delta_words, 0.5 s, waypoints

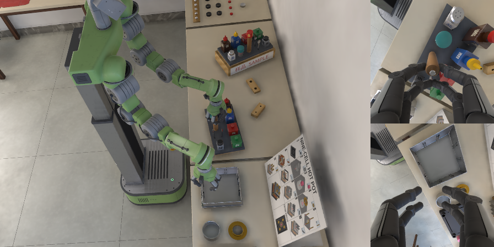R -62 1383 643, 0 100 0, 93 0 -38, 40, tips 19 -28 146, 18 28 147, -18 28 146, -18 -28 146. L 1 1474 1039, 0 100 0, 81 0 59, 19, tips 18 17 146, 18 -17 146, -18 -5 141, -18 5 141. Base. Camera 1612, -9 82 57, 99 11 0

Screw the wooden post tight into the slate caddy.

R right 0 open 1t500500500i500500500m500500500r500501500 L left 18 up 2 cw 65 close 15t500470484i500541475m500526483r500473483 B500500500
